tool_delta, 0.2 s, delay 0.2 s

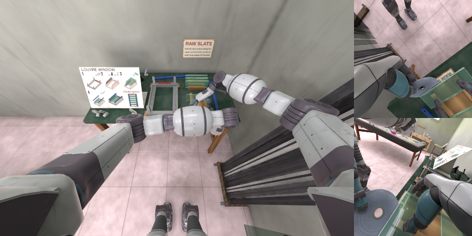R 174 677 565, 0 98 -19, -99 -2 -11, 90, tips 21 -1 153, 34 111 155, 9 109 153. L 248 660 447, 15 52 84, 1 -85 52, 0, tips 19 -49 152, 32 -67 154, 10 -67 154. Base. Head 0 54. Camera 726, 0 81 58, 100 0 0

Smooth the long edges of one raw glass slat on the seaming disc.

R501497527498503500485t501506501i500500500m499502502 L509485462514500501500t506473488i497516493m498513493 B500500500
